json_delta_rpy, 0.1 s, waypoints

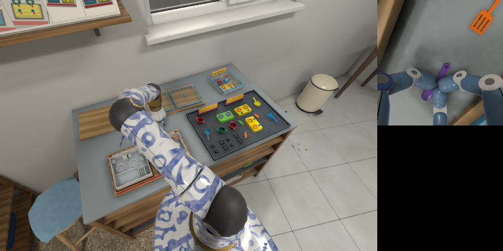R 611 -1 -1, 0 2 -100, 100 0 0, 4, tips 0 -15 132, 6 4 133, -7 4 132. Base. Camera 7 118 781, 55 -27 -79, -44 -90 0

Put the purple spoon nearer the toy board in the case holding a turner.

{"arm": {"position": {"x": -0.2, "y": -0.8, "z": 9.6}, "rotation": {"roll": 0.2, "pitch": 0.4, "yaw": 0.5}, "grip": 0.00, "thumb": {"thumb_x": 0.0, "thumb_y": 3.9, "thumb_z": -2.0}, "index": {"index_x": -4.6, "index_y": -3.3, "index_z": -3.3}, "middle": {"middle_x": 3.8, "middle_y": -3.1, "middle_z": -2.8}}, "base": {"forward": 0.5, "left": 0.3, "turn_left": 0.0}}
